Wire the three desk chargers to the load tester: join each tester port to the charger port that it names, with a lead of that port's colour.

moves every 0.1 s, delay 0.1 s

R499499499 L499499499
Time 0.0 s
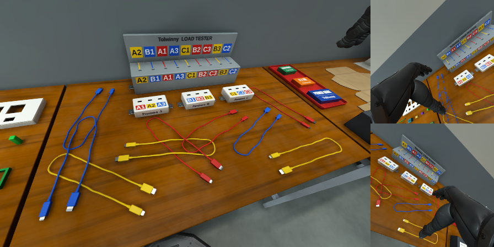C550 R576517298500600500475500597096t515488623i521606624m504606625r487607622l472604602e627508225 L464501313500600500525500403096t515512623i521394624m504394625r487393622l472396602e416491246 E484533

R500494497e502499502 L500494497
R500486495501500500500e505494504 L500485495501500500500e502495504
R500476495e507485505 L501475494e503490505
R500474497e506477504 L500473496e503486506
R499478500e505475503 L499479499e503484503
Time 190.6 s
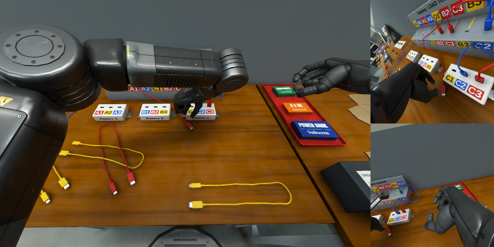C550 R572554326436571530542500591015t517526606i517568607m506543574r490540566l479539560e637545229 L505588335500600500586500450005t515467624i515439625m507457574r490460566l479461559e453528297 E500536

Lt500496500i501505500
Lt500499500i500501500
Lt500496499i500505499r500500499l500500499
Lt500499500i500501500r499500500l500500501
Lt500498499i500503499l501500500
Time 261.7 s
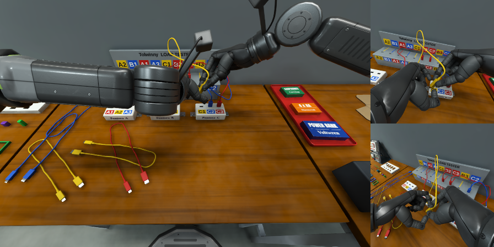C550 R515558334442573465463514592000t514537624i516556626m507544564r490541557l478541552e611534277 L513566333565570530541500409016t517475607i517432607m507456570r490459562l478460556e415529291 E500536

L484493492
Rr499501499 L481496490r500500502
L481500490r500500502l501500501
L484503492
L490504495r500501501
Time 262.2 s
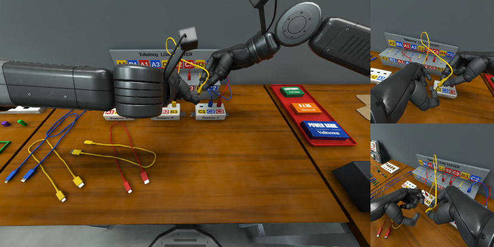C550 R515558334441573465463514592000t514537624i516556626m507545563r490543556l478542551e611534277 L507564330565570530541501409015t517475607i517432607m507457574r490459565l478460559e408529288 E500536

L494502497
L498500498
hold
hold
hold
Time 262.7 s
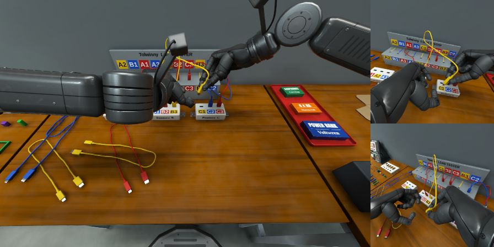C550 R515559334442573465463514592000t514537624i516556626m507545563r489543556l478542551e611534277 L504565329565570530541501409015t517475607i517432607m507457574r490460566l479460559e405530287 E500536

hold
R500497500 L499499499
R500490507501502497500 L496498499500501500500
R500481515503504494500 L492497500500502500500
R500471525505507490500e479472508 L487496500500504500500
R500464532507509488500 L485497500500505500500
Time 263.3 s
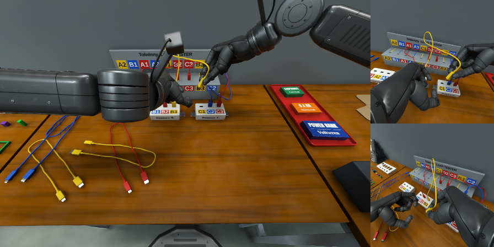C550 R516554338444576468466514593000t514537624i516556626m507545563r489543556l478542551e609532278 L502565329565570528540500408015t517475607i517432607m507457574r490460566l479460559e403531286 E500536

R500460537508510486500 L483496500500505500500
R500463539508511485500 L482497501500506500500
R501469541508511485500 L480495501500507500500
R501475542508511485500e454475510 L477495501500507500500e475503479
R501482541508511485500 L476494501500508500500
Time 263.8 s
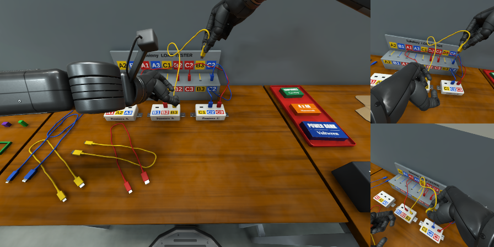C550 R517539358459590486485508599000t514537624i516556626m507545563r489543556l478542551e593517283 L494564330567571522530500405015t517475607i517432607m507457574r490460566l479460559e394533280 E500536

R501487541508512484500 L476494501500508500500
R501494541508512484500 L476493502500508500500
R501504540508511485500 L476494501500508500500
R501523534507509487500 L477495502500507500500
R501541526506507490500e481514511 L479496501500507500500
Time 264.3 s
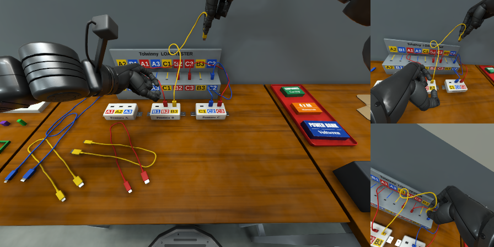C550 R519536378482598503504498600000t514537624i516556626m507545563r489543556l478542551e570511288 L483561331570571513518500402015t517475607i517432607m507457574r490460566l479460559e383535268 E500536

R501553514e500516509 L483496501500506500500
R502557505e512518507 L485495501500506501500
R502555500e514518507 L487496500500505501500e493501490
R502552499 L488496500500504500500
R500538499 L490496500500503500500
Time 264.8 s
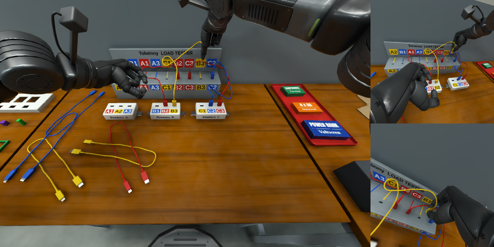C550 R519561384489599507509494599000t514537624i516556626m507545563r489543556l478542551e570518291 L474560331570571506508500400015t517475607i517432607m507457574r490460566l479460559e377537261 E500536

R500529498 L492498499500503500500
R500515499 L496498500
R502506499
hold
hold
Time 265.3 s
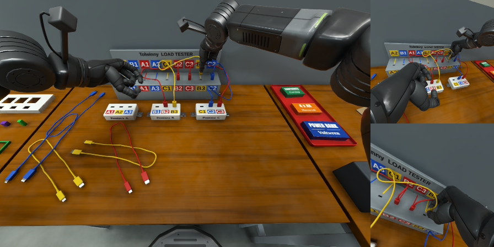C550 R519572384489599507509494599000t514537624i516556626m507545563r489543556l478542551e572523293 L471559332571571503505500400015t517475607i517432607m507457574r490460566l479460559e376538258 E500536

hold
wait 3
R502499499 L502499499
L503498499
hold
hold
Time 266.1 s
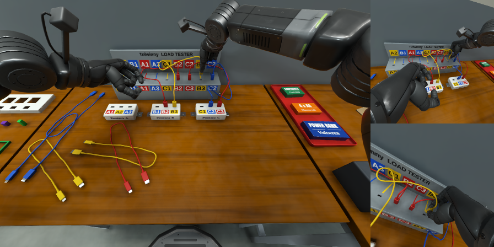C550 R519572384489599507509494599000t514537624i516556626m507545563r489543556l478542551e572523293 L472559332571571503505500400015t517475607i517432607m507457574r490460566l479460559e376538259 E500536

hold
R502503498500503500500
R502507498500505500500
R502510498500505500500
R501509498500504500500
R501507498
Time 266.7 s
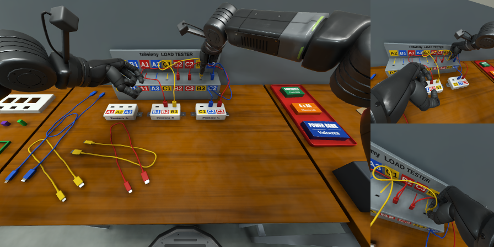C550 R520575384490599507513494599000t514537624i516556626m507545563r489543556l478542551e572523293 L472559332571571503505500400015t517475607i517432607m507457574r490460566l479460559e376538259 E500536

R500505499
R501504499
R501504499
hold
R501503499
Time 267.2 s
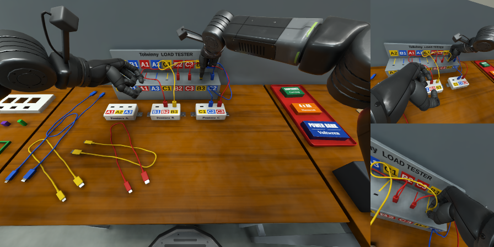C550 R520577384490599508515494599000t514537624i516556626m507545563r489543556l478542551e572524294 L472559332571571503505500400015t517475607i517432607m507457574r490460566l479460559e376538259 E500536

hold
hold
R501502499500501500500t502515495i503484494 L501499499
R501502499500502500500t503523491i504476489m500500501r500500501
Rt503526489i505474487
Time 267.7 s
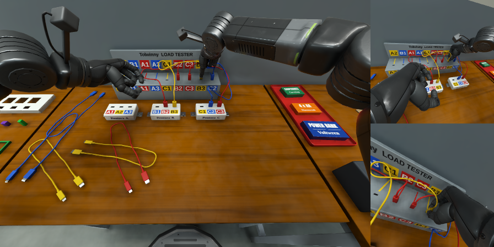C550 R520578384489599508515494599000t514538624i516556626m507545563r489543556l478542551e572525294 L472559332571571503505500400015t517475607i517432607m507457574r490460566l479460559e376538259 E500536

Ri504474487r500501500
R501502499m500500499
R501503498
R501505498500501500500e497500501
R501506498e496499501
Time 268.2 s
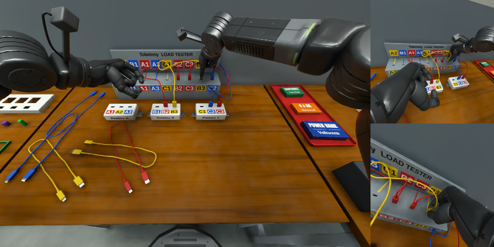C550 R519578384490599508517493598000t513538624i517555626m507545563r490543556l478542551e571524294 L472559332571571503505500400015t517475607i517432607m507457574r490460566l479460559e376538259 E500536

R501509499499502500500
R502511499499503500500
R502514499
R502515498
hold
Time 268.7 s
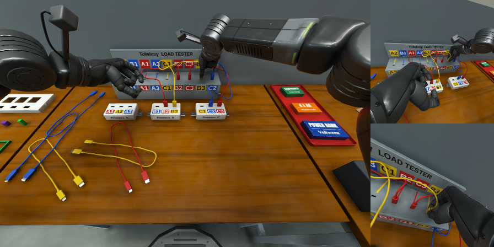C550 R519579384489599509520493598000t513538624i517555626m507545562r490543556l478542551e570524294 L472559332571571504505500400015t517475607i517432607m507457574r490460566l479460559e376538260 E500536

R502512499
R502512499
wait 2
R502507499t504522491i503478490 L501499500
R502503499t504519493i503480492
R501499499t504517494i502482493
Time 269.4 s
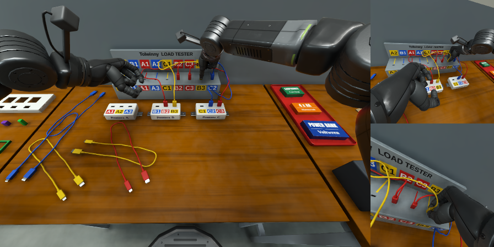C550 R520579384489599509520493598000t513538624i517555626m507545562r490543556l478542551e571524295 L472559332571571503505500400015t517475607i517432607m507457574r490460566l479460559e376538260 E500536

R501496499t504516494i503483493
R502495498t504516495i503484494
Rt504515495i503485494
hold
Rt503514495i501485494
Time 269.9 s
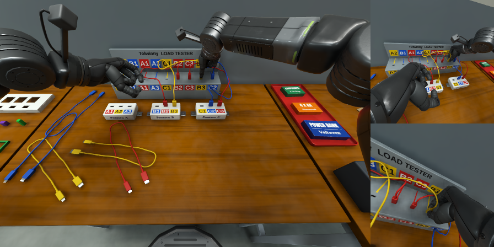C550 R519578383490599508520494598000t513537624i517556626m507545562r490543556l478542551e570523293 L472559331571571503505500400015t517475607i517432607m507457574r490460566l479460559e376538259 E500536

Ri501486494
R501497499t503512496i501488495m500500501r500499500l500500501
R501499499t503504498i501496498m500498504r500499502
Rt502495500i499506500m500499506r500499505l501498505
Rt502492500i499509500m500499506r500498506l501498507
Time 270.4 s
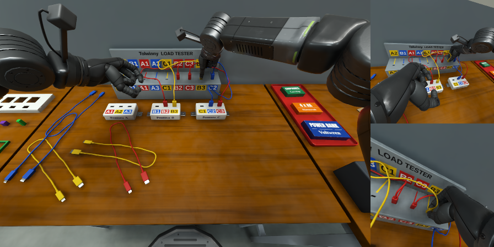C550 R519578383490599508520494598000t513537624i516556626m507545564r490543557l478542551e571523293 L472559331571571504505500400015t517475607i517432607m507457574r490460566l479460559e376538258 E500536

Rt502492500i499509500m500500504r500499504l501498506
R501501499r500500502l500499504
R501497499t500498500i499502500m500500502r500500502l500500502 L499500499500500501500
R501490499m500500502r500500502 L496499497500501503500
R501480498t500501500r500500502l501500501 L492499494500502506500
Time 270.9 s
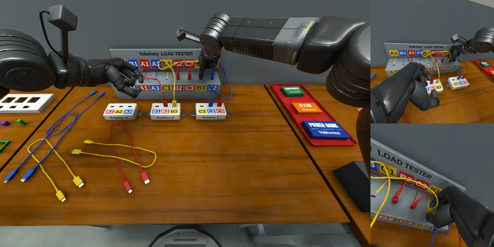C550 R519578383490599508520494598011t515528624i515565625m507544570r490541563l478539559e570523294 L472559331570571503505500400015t517475607i517432607m507457574r490460566l479460559e376538259 E500536

R501472498i500499500m499500502r500500502 L489498493500502508500
R503464495499501500500m499500502r500499501e496486494 L486499492500502509500
R507457491498503502500r500499501e498481493 L484500491500502510500
R513461481495507504500m500500502 L482500490501503511500
R522473471491511506500 L482500489501503512500
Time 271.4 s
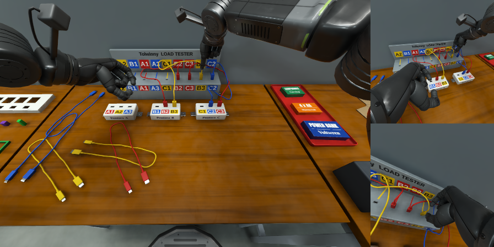C550 R520565382490599507522495598010t515529624i515565626m506543573r490540566l479539560e570518291 L465560329561579502502501400015t517475607i517432607m507457574r490460566l479460559e374537256 E500536

R527487464488513507500 L482499490501503512500
R530493461487514507500 L482499490500503512500
R530496460486514508500 L481499490500503512500
R529496460486514508500e530493484 L481500490500503512500
R529497460486514508500e529493483 L481500490501503513500
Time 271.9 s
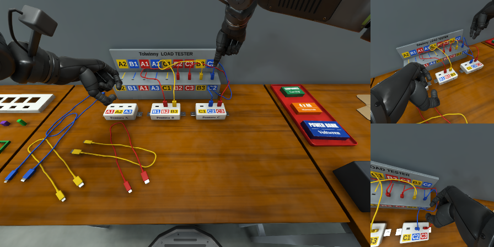C550 R531557366479597494540515590010t515529624i515565625m506543574r490540566l479539560e583512285 L455560324545589500497501400015t517475607i517432607m507457574r490460566l479460559e372537251 E500536

R529497460487514507500 L481500489501503513500
R530497460487514507500 L481500489501503513500
R530498460486514508500 L481500490500503512500
R530498460486514508500 L482500490500502512500
R529498460487514508500 L482500490500502512500
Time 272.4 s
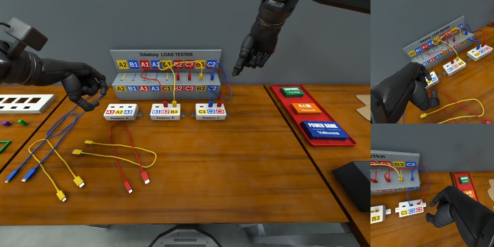C550 R544556347463591480556539573010t515529624i515565625m506543574r490540566l479539560e598510276 L445561320526597499491502400015t517475607i517432607m507457574r490460566l479460559e370537248 E500536

R529497460487514507500e529504477 L482500490501503512500
R529497459487514508500e528504475 L482500490501503511500e497499492
R529497460487514507500 L484500491500503510500
R529498461487513507500 L487500492500502509500
R526498465488512507500 L490500494500501507500
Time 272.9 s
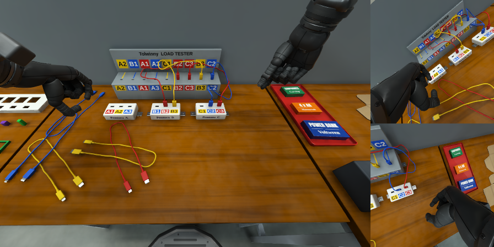C550 R557554328446580473564559548010t515529624i515565625m506543574r490540566l479539560e612512264 L436562315508600500487501401015t517475607i517432607m507457574r490460566l479460559e369536244 E500536

R521499471490510506500 L492500495500501505500
R514498479493507504500 L495499497500501503500
R507499489
R502499496
hold
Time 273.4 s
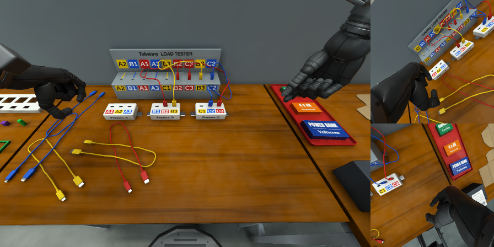C550 R565553316436571471564570530010t515529624i515565625m506543574r490540566l479539560e621517256 L432562314500600500485500401015t517475607i517432607m507457574r490460566l479460559e368537243 E500536

hold
hold
L500499498
B499504500
B495516501
B490532503
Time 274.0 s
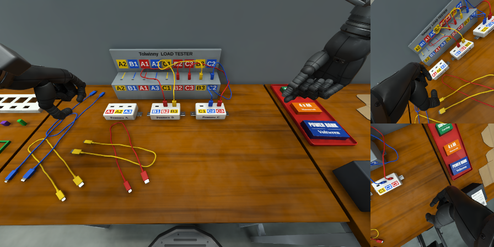C550 R565554315436571471564570530010t515529624i515565625m506543574r490540566l479539560e620517256 L431562314500600499485499401015t517475607i517432607m507457574r490460566l479460559e368537243 E500536

B486543504
R493496497500500499500 B485546504
B487538503
B492523502
hold
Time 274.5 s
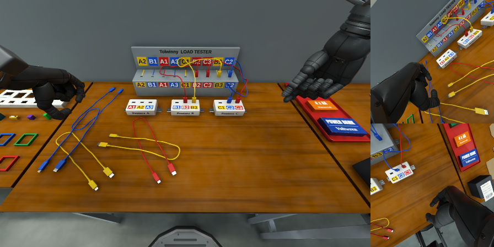C550 R565553316437572471565570530010t515529624i515565625m506543574r490540566l479539560e623517256 L432562314501600500485500401015t517475607i517432607m507457574r490460566l479460559e370537243 E500536

hold
hold
hold
hold
hold
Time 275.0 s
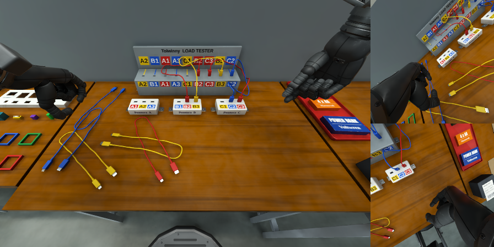C550 R565554316436571471564571529010t515529624i515565625m506543574r490540566l479539560e620517256 L431562314500600499485499401015t517475607i517432607m507457574r490460566l479460559e368537242 E500536

hold
hold
hold
hold
L500499499
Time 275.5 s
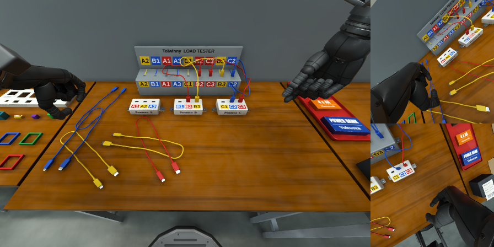C550 R565554316436571471565570530010t515529624i515565625m506543574r490540566l479539560e621517256 L432562314500600499485500401015t517475607i517432607m507457574r490460566l479460559e368537243 E500536

L500505499t500499500
L500515499
R499499500 L500528499
L500539499
L500546499
L501548499
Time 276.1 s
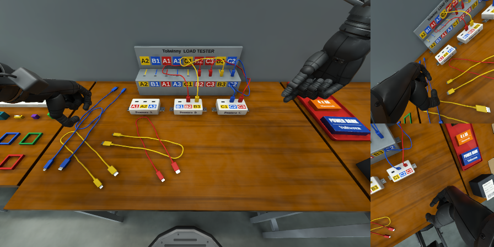C550 R565554316436571471565570530010t515529624i515565625m506543574r490540566l479539560e621517256 L432571314500600499485499401014t517474607i517432607m507457574r490460566l479460559e367540241 E500536

R499499499 L501546499501500500500
L501542499
R499499500 L500535499
L500527499
L500517500
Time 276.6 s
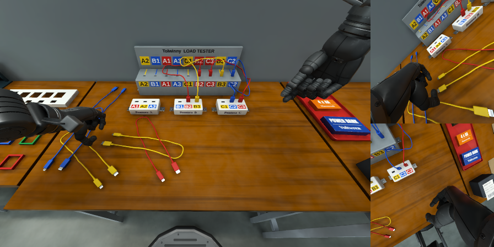C550 R564554316436571471565570530010t515529624i515565625m506543574r490540566l479539560e620517256 L432593314500600500485500401014t517474607i517432607m507457574r490460566l479460559e366547240 E500536

L501508500
hold
L500500499
hold
hold
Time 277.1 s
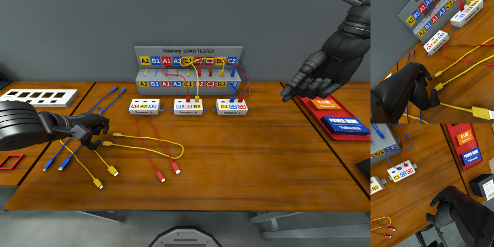C550 R564554316436571471565570530010t515529624i515565625m506543574r490540566l479539560e620517257 L432598314500600500485500401014t517474607i517432607m507457574r490460566l479460559e366548240 E500536

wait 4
L499498499
hold
hold
hold
L501508500500499500500e501496504
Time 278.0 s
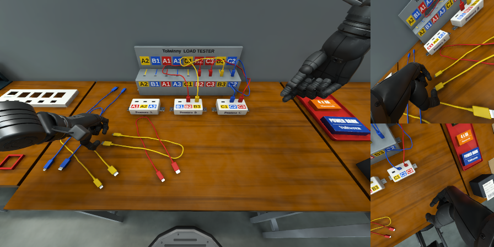C550 R564554316436571471565570530010t515529624i515565625m506543574r490540566l479539560e620517257 L432598314500600500485500401014t517474607i517432607m507457574r490460566l479460559e366548239 E500536

L501516500e501499503
L501520500500499500500
R500498499 L500517499500499500500
L500515499
L500512499
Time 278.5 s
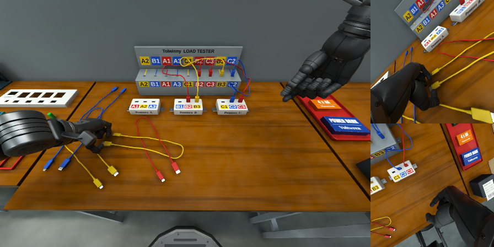C550 R564554316436571471565570530010t515529624i515565625m506543574r490540566l479539560e620517257 L432605314500600500486500401014t517474607i517432607m507457574r490460566l479460559e366548240 E500536

L500507499
hold
Li500500501
hold
hold
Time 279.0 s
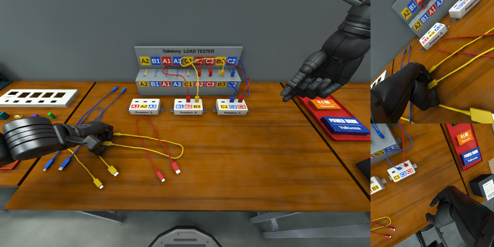C550 R564553316436571471565570530010t515529624i515565625m506543574r490540566l479539560e620516257 L432608314500600500487500401014t517474607i517432607m507457574r490460566l479460559e366549241 E500536

Lt500499500i500501501
Lt500495499i500505500
Lt500495500
Li500505500
Li500505500
Lt500499500
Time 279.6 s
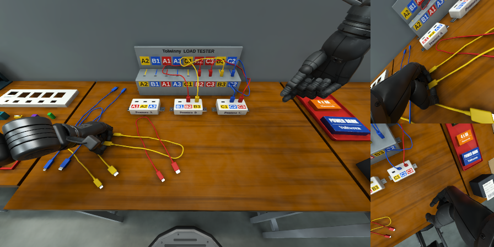C550 R564554316436571471565570530010t515529624i515565625m506543574r490540566l479539560e620517257 L432608314500600500487500401007t517469606i518437607m507457574r490460566l479460559e366549241 E500536

Lt500498500i500502500
Lt500499499i500502499
Lt501496497i501505497m500500497r500500498l500500498
Lt502492495i502509495r500500497
Lt501492496m500500497l500500497
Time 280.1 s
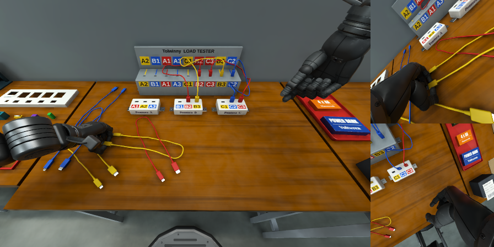C550 R564554316436571471565570530010t515529624i515565625m506543574r490540566l479539560e620516257 L432608314500600500487500401005t518468606i518440607m507457572r490460565l479460558e366549241 E500536

L500496499t501491496i502510496m500500497r500500497
L500492499t500491496m500500497r500500497l501499498
L501485499m500500497l501499498
L501480500m500500497r500500497l500499498
L503471500500499500500
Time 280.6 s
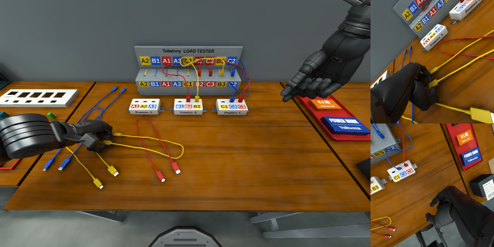C550 R564553316436571471565570530010t515529624i515565625m506543574r490540566l479539560e620516257 L432605314500600500487500401004t518468606i519440608m507457568r491460560l479459555e366549240 E500536

L508464501500498498500i501510495m500500497r499499497l500500498
R495499499 L521463505501496494500
R487499500 L536468509502493490500m500499498l500499498e509485527
R477499501 L548475512502491487500e514481536
R470499502 L553479512502490485500m500499499r500499499
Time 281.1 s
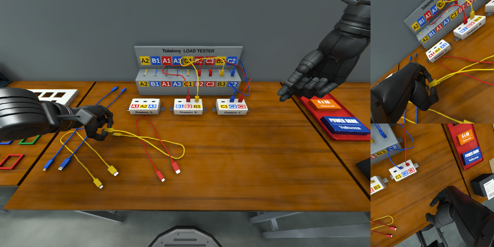C550 R561553316436571471565570530010t515529624i515565625m506543574r490540566l479539560e620516257 L442589317509600502494502400004t518468606i518440608m507456564r490459557l478459552e368544245 E500536

R464498501500499501500 L554480512503490484500
R460499501 L554481511503489484500
R458499502e477488518 L554480512503489484500r500498499
R458498503e475488518 L554481512503489484500
R460500504e474488517 L554481512503490484500
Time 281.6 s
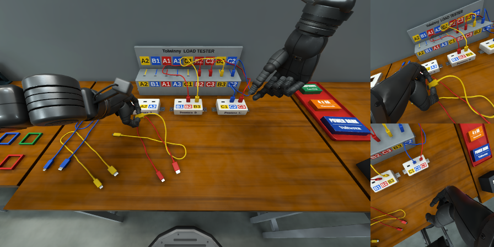C550 R543553318436571470564571530010t515529624i515565625m506543574r490540566l479539560e611512265 L468581323533594509512505401005t518468606i518440608m507455563r490458556l478458551e379538265 E500536

R462501505 L554481512503490484500
R467502508 L555480512503489484500e539491536
R472504510 L554482512502489484500
R476506512 L554481512503489484500
R479507513 L552482511503490485500
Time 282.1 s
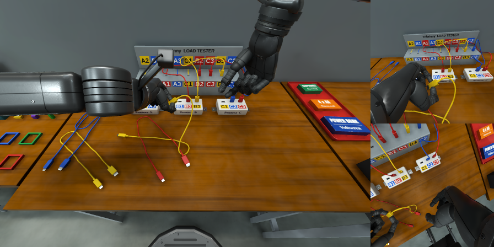C550 R527555321436571470564571530010t515529624i515565625m506543574r490540566l479539560e600508272 L495571329553582520530504405005t518468606i518440608m507455563r490457556l478458551e397533282 E500536

R483506512 L545484509503491487500e540499523
R488504510 L536488507502493489500e532497516
R493502506 L522491504501496493500e521498509
L511495501501498496500e511502505
R498500500 L503497500
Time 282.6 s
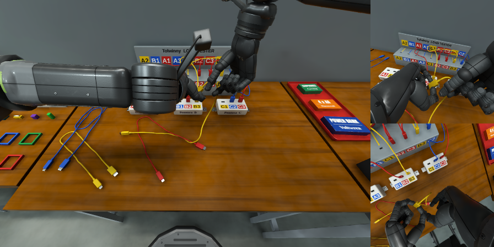C550 R520557327436570470564571530010t515529624i515565625m506543574r490540566l479539560e592509278 L513565333564571529541500409005t518468606i518440608m507455563r490457556l478458551e414533292 E500536

R499499499
hold
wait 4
R499499499 L499499499
hold
hold
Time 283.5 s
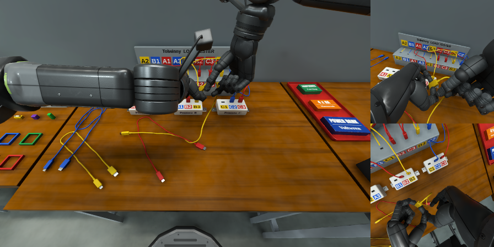C550 R520558327436571470564571530010t515529624i515565625m506543574r490540566l479539560e592509278 L513566334564571530542500409005t518468606i518440608m507455563r490457556l478458551e415533292 E500536

hold
R496501505499501500500t500499500i500499500 Lt500492496i502510494
R492503511498501500500t500504499i501495499m500500499r500500499l500500499 Lt500493497
R489505514497501499500t500501500i500499500m500501500r501500500 Lt500494497i502509495
R489505513t500502500i500497499m500500499r501500500
R491504511t500506499i500494498m500500498r500500498l500500498
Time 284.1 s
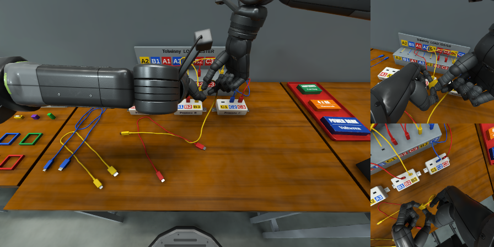C550 R518559330436570469564571528007t515531624i516562625m506543574r490540565l479539559e588510281 L513566334564571530542500409005t518468606i518440608m507455563r490457556l478458551e414533292 E500536

R493502508t500499500i500499500m500500501r499500500l500500501 Lt499495498i501508496
R495501504t500499501i500503501m500500501l500500501 Lt500495498
hold
Ri500504501r500500501
Rt500503500i500499500
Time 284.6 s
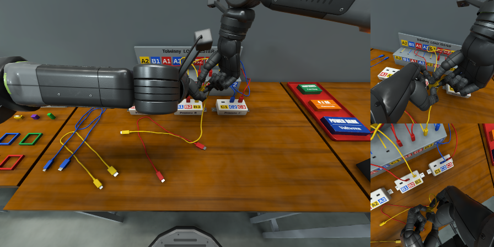C550 R515561334436570469565571527007t515531624i516562625m506544574r490540566l478539560e584511284 L513566334564571530542500409005t518468607i518440608m507455563r490457556l478458551e415533292 E500536

Rt500506500i500495500
Rt500506500
Rt500505500i500495500
Rt500505500i501495500
Rt500501500i501497500
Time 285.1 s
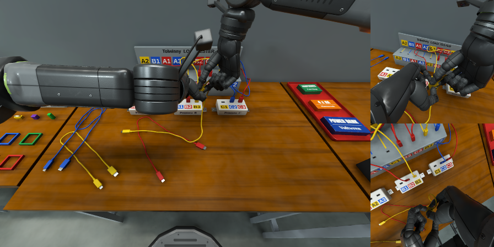C550 R515561334436570469565571527000t515536625i516559626m506544574r490540566l478539560e584511284 L513566334564571530542500409005t518468607i518440608m507455563r490457556l478458551e415533292 E500536

Rt500507498i501493498m500500499r500500499l500500499
Rt501513496i502488496m500500497r500500497l501500497
Rt501516495i502485495 Lt499496498i501505497
Rm500500497r500500497l501501497 Lt500499499i501502499
Rm500500497r500500497l501501497 Lt500501500i500499500
